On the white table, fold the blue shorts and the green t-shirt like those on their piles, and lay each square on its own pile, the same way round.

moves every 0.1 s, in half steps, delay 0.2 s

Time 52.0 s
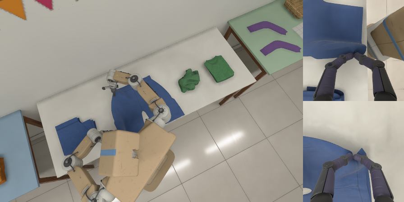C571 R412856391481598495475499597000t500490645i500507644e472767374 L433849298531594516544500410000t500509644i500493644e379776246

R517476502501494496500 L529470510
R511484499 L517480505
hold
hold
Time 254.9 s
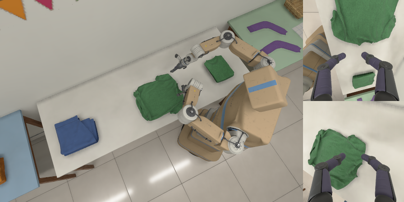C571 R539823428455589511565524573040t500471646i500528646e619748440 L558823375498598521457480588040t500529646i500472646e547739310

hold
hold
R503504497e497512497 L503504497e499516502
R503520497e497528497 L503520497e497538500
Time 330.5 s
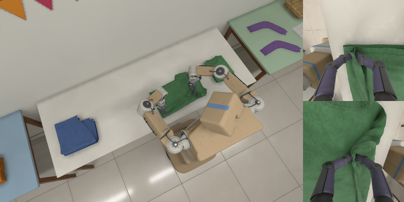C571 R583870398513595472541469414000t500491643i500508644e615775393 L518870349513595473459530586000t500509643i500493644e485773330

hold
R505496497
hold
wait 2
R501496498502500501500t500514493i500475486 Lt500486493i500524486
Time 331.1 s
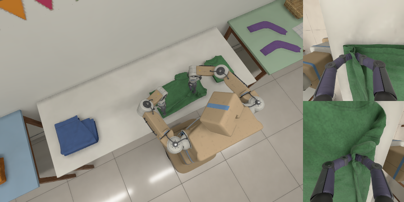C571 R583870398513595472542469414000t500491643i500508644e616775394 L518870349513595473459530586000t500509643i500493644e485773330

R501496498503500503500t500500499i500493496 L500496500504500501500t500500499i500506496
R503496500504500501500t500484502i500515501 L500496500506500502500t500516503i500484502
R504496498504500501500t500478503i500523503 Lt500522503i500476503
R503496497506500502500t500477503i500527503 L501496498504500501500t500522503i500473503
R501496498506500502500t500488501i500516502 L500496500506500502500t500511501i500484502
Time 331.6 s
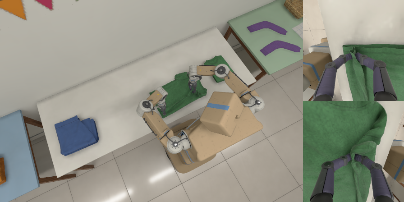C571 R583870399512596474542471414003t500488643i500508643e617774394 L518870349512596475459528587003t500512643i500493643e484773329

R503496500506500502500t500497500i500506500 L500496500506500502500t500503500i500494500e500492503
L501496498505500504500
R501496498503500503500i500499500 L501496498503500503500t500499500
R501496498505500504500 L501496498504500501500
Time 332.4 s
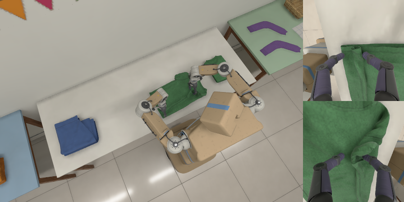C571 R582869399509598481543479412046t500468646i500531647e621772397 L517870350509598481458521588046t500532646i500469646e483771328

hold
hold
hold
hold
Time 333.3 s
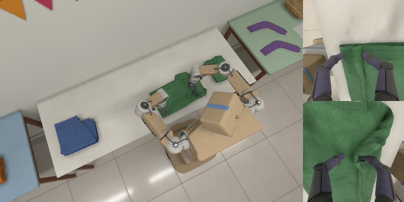C571 R582869402506599486543485411046t500468646i500531647e623772398 L517868351507599486457515589046t500532646i500469646e482770327

R499496523509500505500 L499480507507500504500
R499496523507500504500 L496480510507500504500
R496496523507500504500 L494480513507500504500
R496496523507500504500 L493480517507500504500
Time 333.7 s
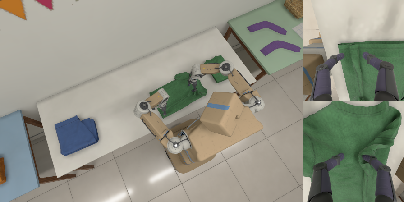C571 R581869407504600491543491410046t500468646i500531647e624771398 L516864353504600492457509590046t500532646i500469646e481767326

R496494523507500504500 L493480517507500504500
R496494523507500504500 L493480517507500504500
R496492520507500504500t500505500i500495500 L493480517505500504500t500495500i500505500
R493476517506500502500t500506499i500491498 L491480522503500503500
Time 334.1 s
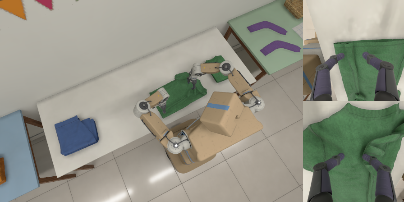C571 R580869413501600496543496410046t500468646i500531647e624771398 L514861357501600497456503590046t500532646i500469646e480764326

R490458515t500504500i500496500 L490480529
R488450514t500508498i500488497 L488478532t500497499i500505499
R489450512t500501500i500500501 L488478532t500491498i500512497
R489448512t500499501i500502501 L491480532t500500501i500501500
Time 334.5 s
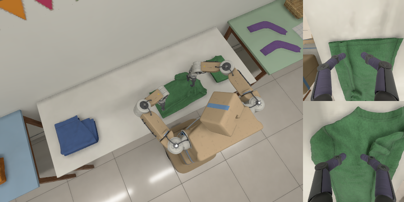C571 R578864418499600500543500410035t500473646i500525646e623768398 L512857362500600500456500590037t500527646i500473646e481762326

R491454511 L490482529t500502501i500498501
R495470506 L495488517
hold
L501496498
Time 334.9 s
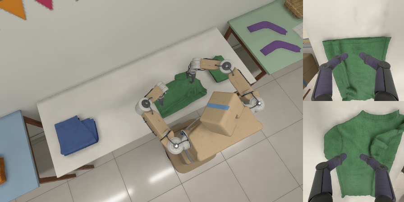C571 R575854421499600500543500410034t500474646i500525647e620763396 L509853369500600500456500590030t500524646i500477646e484759328

hold
R505498494t500502500i500499500
R514504478t500506498i500492498
R522510460t500502500i500499500
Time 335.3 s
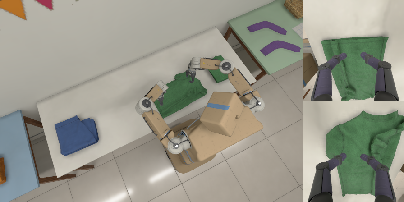C571 R574853421499600500543500410036t500473646i500526647e620762396 L509853370500600500456500590035t500526646i500475646e485759328

R524512452t500507498i500490497
R525510450t500499501i500501501
R528510450e525498508
R528510450t500497501e517500507 Le504496501
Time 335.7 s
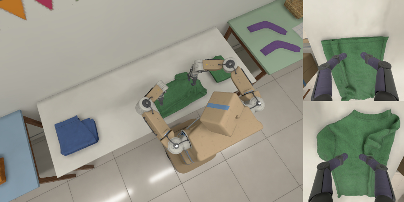C571 R578855413499600500543501410024t500479645i500520645e626762399 L509853370500600500456500590035t500526646i500475646e485759328

R527512449498500499500
R525510450i500501500
R525514450
R523510456
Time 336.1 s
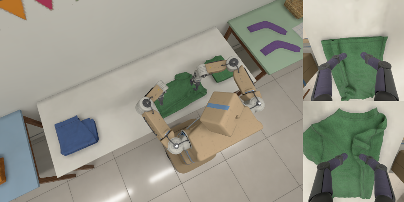C571 R584858403500600500543500410029t500476646i500522647e631762401 L509852370500600500456500590035t500526646i500475646e485758328

R515506471
hold
hold
hold
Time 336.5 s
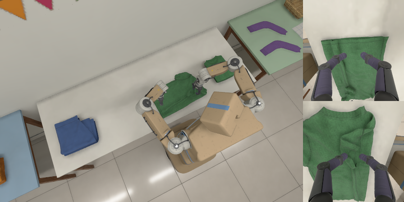C571 R588860395500600500543500410029t500476646i500523647e634764402 L509853370500600500456500590035t500526646i500475646e485758328

hold
hold
R498498499
hold
hold
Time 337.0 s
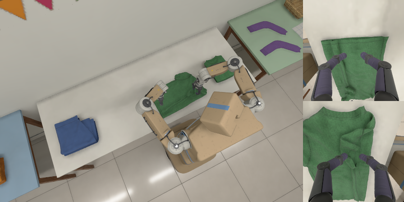C571 R588860395500600500543500410029t500476646i500523647e634764402 L509853370500600500456500590035t500526646i500475646e485758328

hold
B503500500
B510500500
B519500500
B526500499
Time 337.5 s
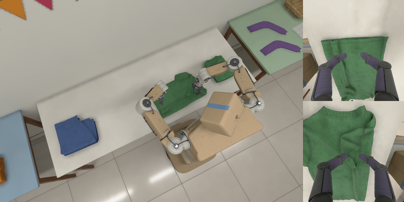C571 R587860396500600500543500410029t500476646i500523647e633764402 L509852370500600500456500590035t500526646i500475646e485758329

B530500499
B530500500
B524500500
B515500500
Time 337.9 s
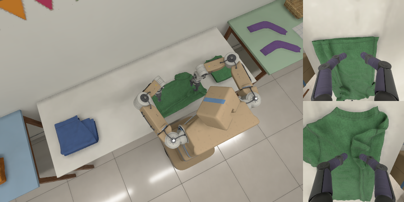C571 R583861405500600500543500410029t500476646i500523647e629764411 L504853380500600500456500590035t500526646i500475646e481759338

hold
hold
hold
hold
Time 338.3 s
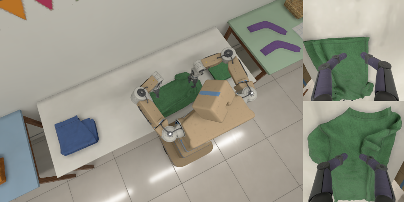C571 R580860412500600500543500410030t500476646i500523647e626764418 L501853387500600500456500590035t500526646i500475646e477758344

hold
hold
hold
R505498491504488498500
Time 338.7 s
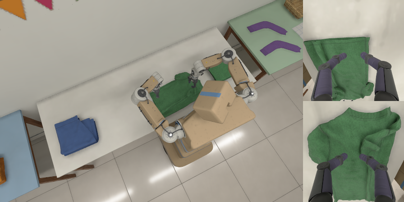C571 R580860411500600500543500410030t500476646i500523647e626764418 L501853386500600500456500590035t500526646i500475646e477758344

R506500487508474497500
R508500485511468494500
R509500484511468494500
R509500484510470495500
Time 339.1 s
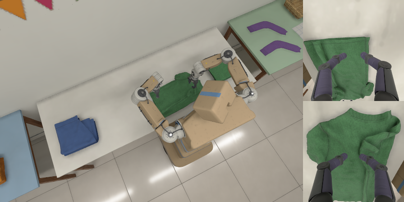C571 R580861410501600503551502414030t500476646i500523647e625764417 L501853386500600500456500590035t500526646i500475646e477758344

R509500484510470495500
R509502484510468495500
R509502484511468494500
R509500484512470495500
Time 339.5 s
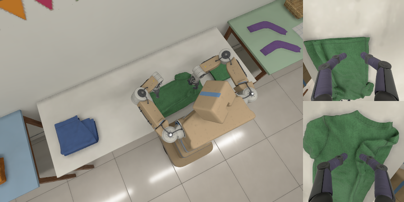C571 R582861407503599511570505429030t500476646i500523647e621762416 L501853386500600500456500590035t500526646i500475646e477758344

R509500484511470496500
R510500485510470495500
R510500485511468494500
R509500484510470495500
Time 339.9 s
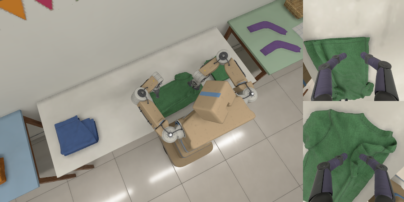C571 R584862405503598520585508447030t500476646i500523647e617762414 L501853386500600500456500590035t500526646i500475646e477758344

R509502484510468495500
R509502484510470495500
R509500484510470495500e472500483
R509500484511470494500e475498483
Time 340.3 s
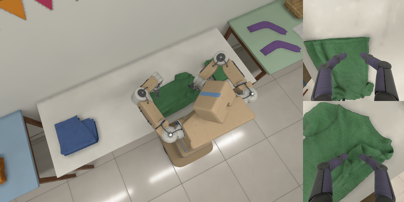C571 R585863402501596528595507470030t500476646i500523647e612762411 L501853386500600500456500590035t500526646i500475646e477758344

R510502485511470494500e476500484
R512502484510468495500e470500479
R510498485510468495500e470494476
R509502484510470495500e472504478
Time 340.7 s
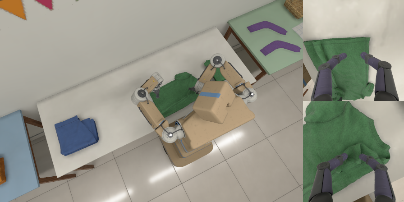C571 R587864399498594535600505493030t500476646i500523647e606762408 L501853386500600500456500590035t500526646i500475646e477759344

R509502487510472495500e476510482
R509506489505482497500e485518492
R506514490
R505516494
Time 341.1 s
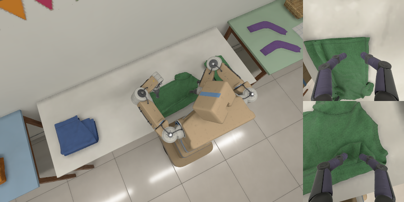C571 R588864396493591541599501516030t500476646i500523647e599762403 L501852386500600500456500590035t500526646i500475646e477758344

R505514494
R505514494
R505514494
R504512495
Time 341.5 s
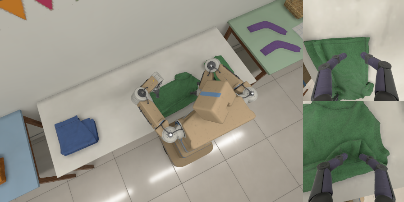C571 R589867395492591541598500519030t500476646i500523647e598766402 L501853386500600500456500590035t500526646i500475646e477758345

R503506497
R501504498
R501504498
R503502497
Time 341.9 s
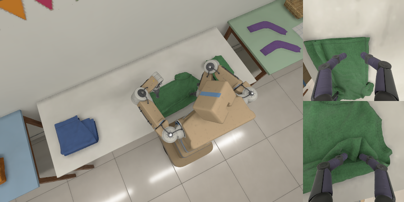C571 R590870394492591541598500519030t500476646i500523647e598769402 L501853386500600500456500590035t500526646i500475646e477758345

hold
hold
hold
hold
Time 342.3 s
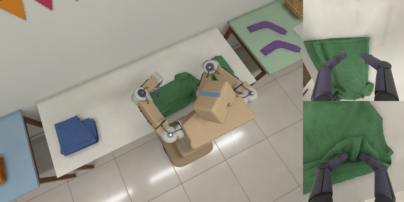C571 R590871394492591541598500519030t500476646i500523647e598770401 L501853386500600500456500590035t500526646i500475646e477758345

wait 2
Rt500506500i500495500
R503500500
Ri500495500
Rt500509497i500487496
Rt500517493i500476490
Ri500477490
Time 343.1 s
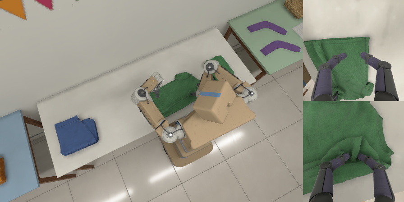C571 R590871394492591541598500519019t500482646i500518647e598770402 L501853386500600500456500590035t500526646i500475646e477758345

Rt500507498i500490496
Rt500503500i500496499
Rt500509497i500487495
R501500498t500517492i500476487
Rt500519490i500473484
Ri500472483
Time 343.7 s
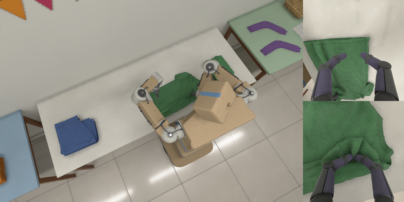C571 R590872394492591541598500519000t500491644i500508644e598770402 L501853386500600500456500590035t500526646i500475646e477758345

R503498497t500519489
hold
hold
R501500498
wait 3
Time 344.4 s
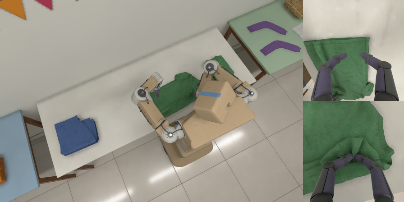C571 R590872394492591541598500519000t500492644i500507644e598771402 L501853386500600500456500590035t500526646i500475646e477758345

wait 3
R503490503496498499500
R500482506491496498500
R499480507491494498500
R500480506489494498500
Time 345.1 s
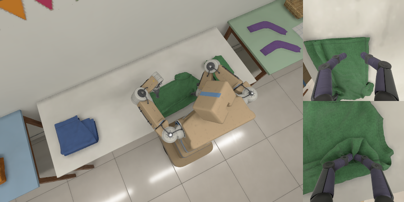C571 R590871395492592539598500520000t500492644i500507644e599770403 L501853386500600500456500590035t500526646i500475646e477758345

R501480508489494498500
R499480507489494498500
R499480507489494498500
R499480507489494498500
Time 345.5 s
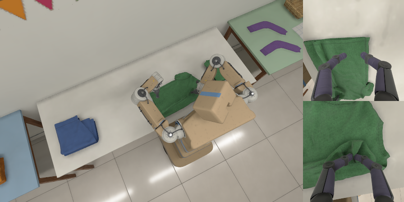C571 R589867397493595532597500524000t500492644i500507644e607764409 L501853386500600500456500590035t500526646i500475646e477758345

hold
hold
hold
hold
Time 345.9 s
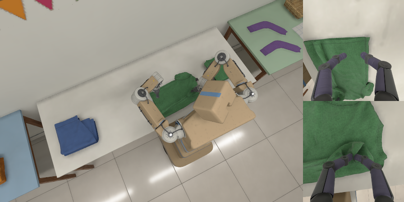C571 R589865398493596525596500527000t500492644i500507644e614760413 L501853386500600500456500590035t500526646i500475646e477758344

hold
R501496498
hold
R500496500498500499500
R499492507488498495500
R497488513480496493500
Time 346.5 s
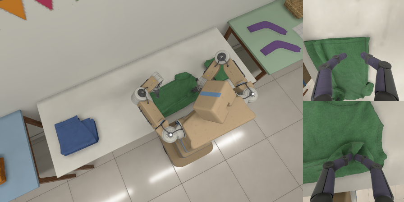C571 R589864398493597525596500527000t500492644i500507644e614760412 L501853386500600500456500590035t500526646i500475646e477758345

R497486516477494493500
R495486517476494494500
R495486517477494493500
R495486517477494493500
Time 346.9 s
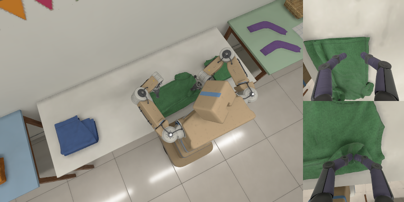C571 R588863401498599511595499530000t500492644i500507644e622758416 L501853386500600500456500590035t500526646i500475646e477758345

R495486514477494493500
R495488514477496493500
R494492516478496494500
R495496514481498494500
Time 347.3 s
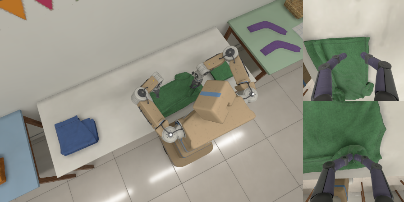C571 R587860404503600493594500535000t500492644i500507644e627757417 L501853386500600500456500590035t500526646i500475646e477758344

R495498514484498494500
R495500514485498492500
R495500514484498491500
R495500514483498493500
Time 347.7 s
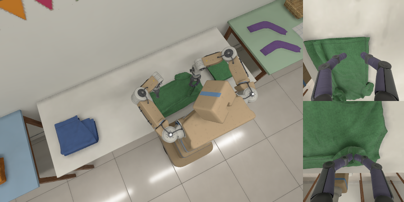C571 R585860408508598479593500536000t500492644i500507644e626758417 L501853386500600500456500590035t500526646i500475646e477758344

R495500514484498494500
R495500514486498495500e462528485
R495504514488498495500e459534486
R496508510491498495500e458534481
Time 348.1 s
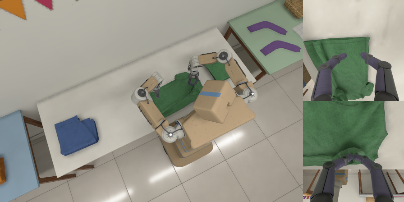C571 R584860411514594467593500538000t500492644i500507644e619761415 L501853386500600500456500590035t500526646i500475646e477758344

R498510509493498496500
R496508510493498496500
R498510511493498496500
R496506510494498498500
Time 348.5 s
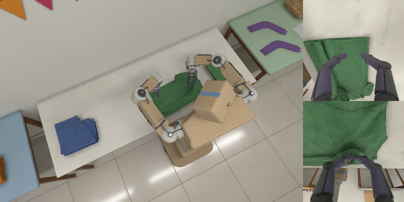C571 R583862414517590460592500539000t500492644i500507644e611768412 L501852386500600500456500590035t500526646i500475646e477758344

hold
hold
R504498495
hold
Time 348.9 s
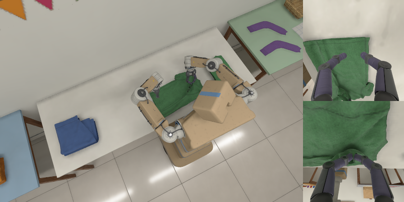C571 R582864416519588457592500540000t500492644i500507644e604773407 L501853386500600500456500590035t500526646i500475646e477758344

hold
hold
hold
R507496495
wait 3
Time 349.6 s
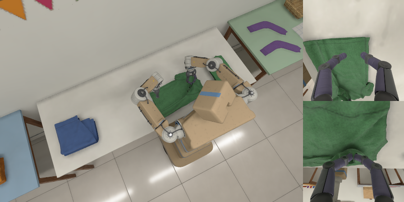C571 R582864416519589458592499540000t500492644i500507644e604772407 L501853386500600500456500590035t500526646i500475646e477758344

hold
R504500493504512498500
R504500493510524498500
R505500494514528496500
R505498494514528496500e538504520
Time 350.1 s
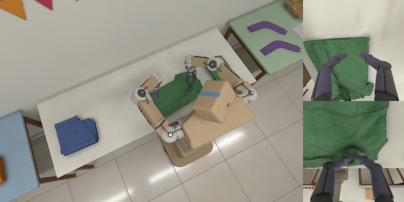C571 R582864415517589458594498535000t500492644i500507644e606772408 L501853386500600500456500590035t500526646i500475646e477758344

R505498494514528496500
R505498494514528496500
R504498493514528496500
R504500493514528496500
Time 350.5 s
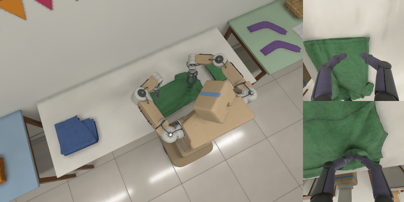C571 R582864415512593465599493514000t500492644i500507644e615772413 L501853386500600500456500590035t500526646i500475646e477759344

R502500494514528496500
R502498494513528498500
R502498494513528498500
R501500493514528496500
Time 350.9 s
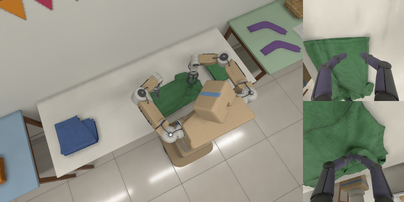C571 R583865414508596473599490492000t500492644i500507644e622772417 L501853386500600500456500590035t500526646i500475646e477758344

R501500493511528496500e507496501
R501500496508530497500
R503500497507532498500
R501502496507530498500
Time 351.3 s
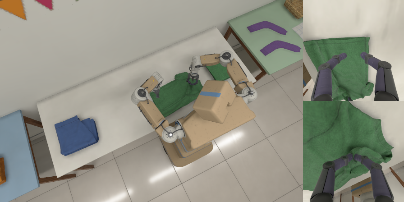C571 R582865413505598480595489470000t500492644i500507644e626772418 L501852386500600500456500590035t500526646i500475646e477758344

R501500496507530498500
R501500496505530497500
R501500496505530497500
R500500497508530497500
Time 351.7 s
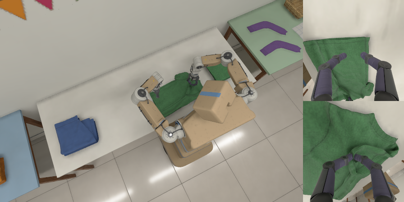C571 R582866413502599484585490448000t500492644i500507644e628773419 L501853386500600500456500590035t500526646i500475646e477758344

R501500496508530497500e496494499
R501500496507530498500e492488501
R501500496507530498500
R501500496505530497500
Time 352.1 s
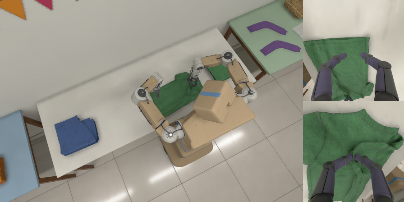C571 R582867413502599489571491430000t500492644i500507644e629773419 L501853386500600500456500590035t500526646i500475646e477758344

R501502496505530497500
R500502497504532498500
R500502497503532500500
R500502497504532501500
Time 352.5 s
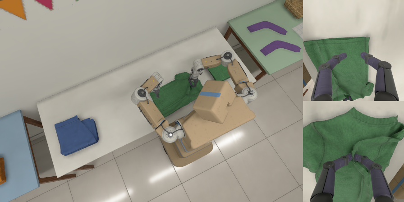C571 R582868413502600493552493415000t500491644i500506643e629774419 L501853386500600500456500590035t500526646i500475646e477759344

R501502496506532500500
R501502496504532498500
R500502497503532500500
R500502497504532501500t500520489
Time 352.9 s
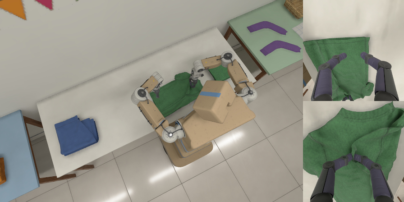C571 R582868412501600496530496405000t500491644i500506643e629776419 L501853386500600500456500590035t500526646i500475646e477759344

R500502497504532501500e496502499
R500502497503530500500
R500500497501518498500
hold
